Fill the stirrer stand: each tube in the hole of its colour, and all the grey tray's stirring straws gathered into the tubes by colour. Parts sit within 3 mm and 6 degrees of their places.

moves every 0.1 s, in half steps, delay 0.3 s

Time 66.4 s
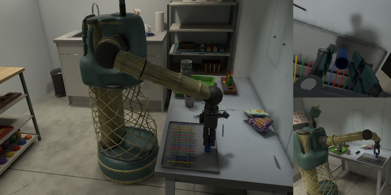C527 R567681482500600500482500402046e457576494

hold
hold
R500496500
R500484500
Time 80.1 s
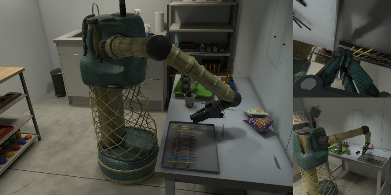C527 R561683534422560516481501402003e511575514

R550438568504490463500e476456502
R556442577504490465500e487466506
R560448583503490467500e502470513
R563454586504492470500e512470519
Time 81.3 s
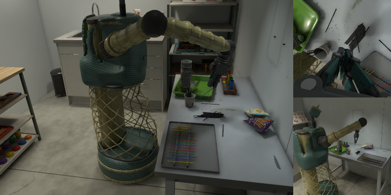C527 R595650578477597509509511401003e508550522

R569474588504492472500e535488538
R570476590504490470500e535488540
R571476588505490468500e535488540
R571478587504490465500e533490539
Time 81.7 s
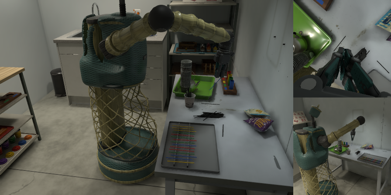C527 R609643597497599510517510402003e516546530

R570480584504490463500e531490538
R565484574505490461500e525492532
R559486561504490463500e519492526
R546492544503490467500e513494517
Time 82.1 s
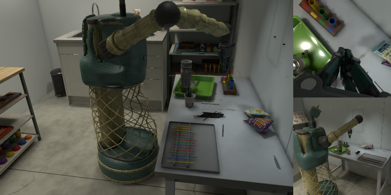C527 R626637619522597513528507404003e526543541

R532498530504492472500
R516502514503494484500
R506502502502498494500
hold
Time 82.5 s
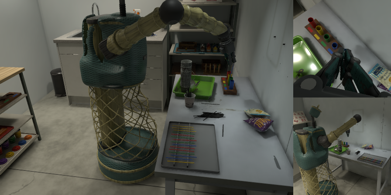C527 R637635630542589517535502407003e528542545

hold
R504508512
R510518527
R513526541498500499500
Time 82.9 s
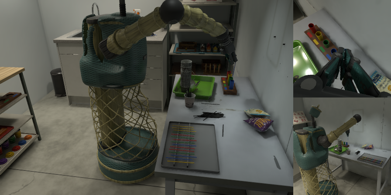C527 R639635631548586520538501407003e529541545

R514532545e535508540
R510538537e532516530
R507544524e526518522
R505550510e521520514
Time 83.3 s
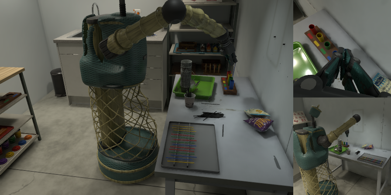C527 R641638636548586520538500407003e533542550

R501558503e520524509
R499566502e521528507
R499568502e523530508
R499568502e521532507
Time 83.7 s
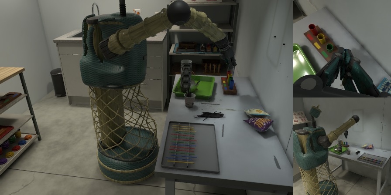C527 R643648642548586519538500407003e538545555

R500558500e518528509
R500536500e511518504
R501510498
R498498499
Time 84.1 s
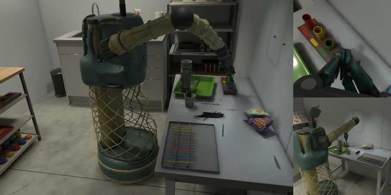C527 R643662642548586519538500407003e543552557

hold
hold
hold
R500500500500500500505
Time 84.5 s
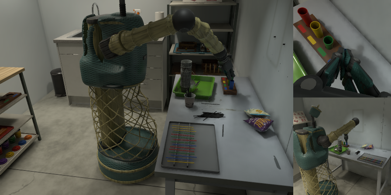C527 R643667642548586519538500407003e544554557

hold
hold
hold
R496490499
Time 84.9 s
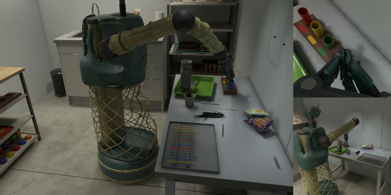C527 R643667642548586519538500407011e544554557

R489474496
R482462491498502506500
R476464483498506518500
R468472472497508527500e482494479
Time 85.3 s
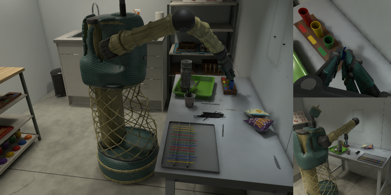C527 R642666642548586519538500407011e544554557

R456478455497510533500e476500466
R447484439498510535500e472504458
R441490422498510535500e467506450
R438498412496510535500e464510447
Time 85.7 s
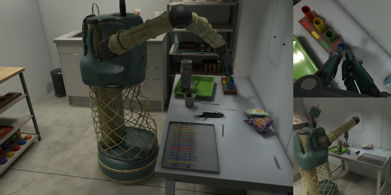C527 R636658637537592516533503406011e540549554

R435504407497510533500e463512449
R436510405498510531500e459512447
R437512402496510530500e460512450
R437514402496508528500e461512454
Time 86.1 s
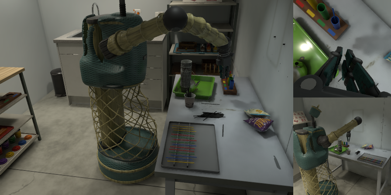C527 R623657620514598512524509403011e533550544

R439518402496508528500e460514456
R438520404497508527500e461516459
R438520404497508527500e463518460
R438522404497508527500e465516462
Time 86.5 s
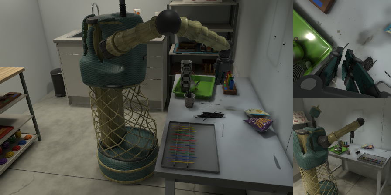C527 R609659599494599511516511402011e523552533

R440524405497508527500e469516468
R441524403497508527500e470518470
R441526403496508528500e471518473
R440526405496508528500e475522474
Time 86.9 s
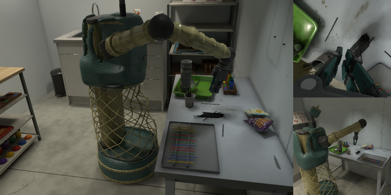C527 R596663579476597510507512401011e515556524

R440528405494508528500e478522478
R439530407496508528500e482524479
R441530409496510530500e489526483
R441532409494510534500e496528488
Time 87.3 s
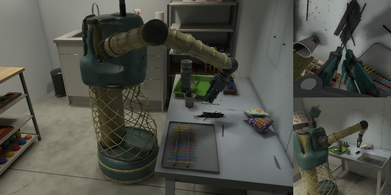C527 R582669556456589511498511401011e507561516

R441532414496510537500e503530492
R447530426496510537500e514536496
R456528444496510535500
R466522463495510532500
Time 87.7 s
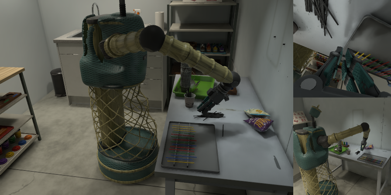C527 R571675539440579513489508401011e505565513

R478516479496508528500
R486510491497504520500
R494504498499502510500
hold
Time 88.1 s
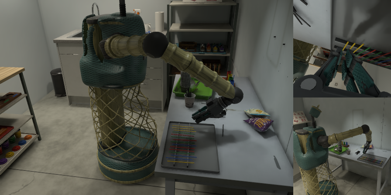C527 R562680528424562517480502402011e508572513

hold
R501498503
hold
hold
hold
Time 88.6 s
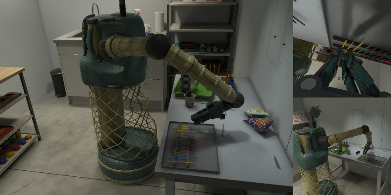C527 R561681528420557518478500402011e511575514

hold
R492514506
R480530508
R479536505e493518491
R486530504e494520492
